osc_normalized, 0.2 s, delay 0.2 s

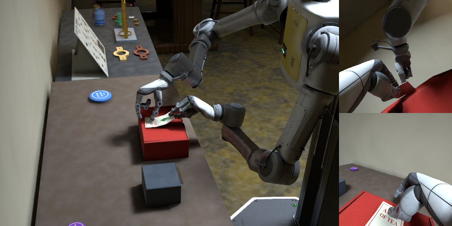R 625 0 112, 13 45 -88, 97 13 21, 17, tips 15 27 134, 16 74 136, 7 47 80, -11 44 71. L 526 -6 112, 89 11 -44, -43 -5 -90, 0, tips 17 -44 134, 19 -55 135, 7 -48 68, -11 -46 60. Base. Camera 585 1376 948, -3 -86 -51, -100 3 1

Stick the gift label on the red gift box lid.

[-0.004, 0.001, -0.035, 0.000, 0.000, 0.000, 0.67, 0.000, 0.000, 0.000, 0.000, 0.000, 0.000, 0.000, 0.000, 0.000, 0.000, 0.000, 0.000, -0.002, -0.003, 0.001, 0.002, -0.007, 0.000, 1.00, 0.000, 0.000, 0.000, 0.000, 0.000, 0.000, 0.000, 0.000, 0.000, 0.000, 0.000, 0.000, 0.000, 0.000, 0.000]
